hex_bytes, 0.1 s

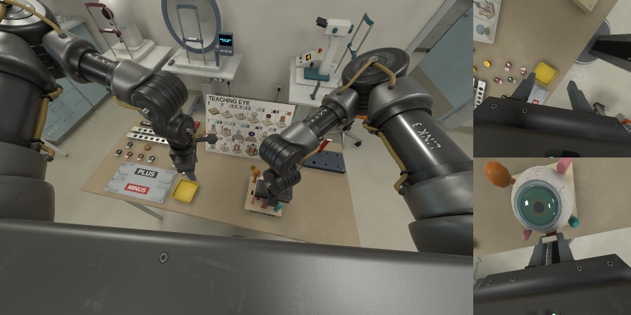R 118 582 189, 1 100 3, 98 0 -21, 22. L -151 486 270, 0 100 -1, 7 -1 -100, 63. Base. Camera 1584, 0 84 54, 100 0 0

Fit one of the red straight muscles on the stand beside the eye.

803800815800800800E188008008008008008006AD800800800
